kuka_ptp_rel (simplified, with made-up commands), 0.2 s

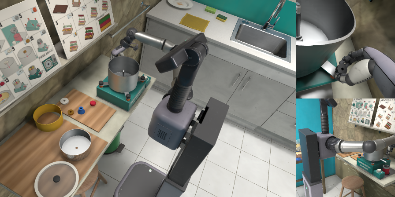R joints 112 67 69 78 -52 -70 -39, 518 -289 140, -18 10 -98, 68 73 -5, 20, tips 12 21 105, 20 53 106, 5 55 105, -8 35 50. Torso joints 754. Base. Camera -37 619 1020, 22 -64 -74, -87 -47 16

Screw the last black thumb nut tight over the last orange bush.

PTP_REL {A1 -0.84, A2 0.24, A3 -0.50, A4 0.37, A5 0.10, A6 1.21, A7 -0.66}
GRIP(5.2)
